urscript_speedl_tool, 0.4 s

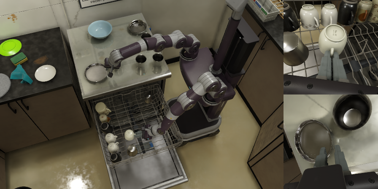R -214 1308 1009, -31 90 31, 95 29 10, 21. L -39 1647 688, -76 65 8, 9 0 100, 7. Base. Camera 2241, 0 85 53, 100 0 0

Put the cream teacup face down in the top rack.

speedl(in_tool([0.001, 0.003, 0.040, 0.00, 0.00, 0.00]), a=5) # right
rq_move(199) # right
speedl(in_tool([-0.024, 0.004, 0.021, 0.00, -0.03, 0.01]), a=5) # left
rq_move(255) # left
set_base([0.000, 0.000, 0.000])
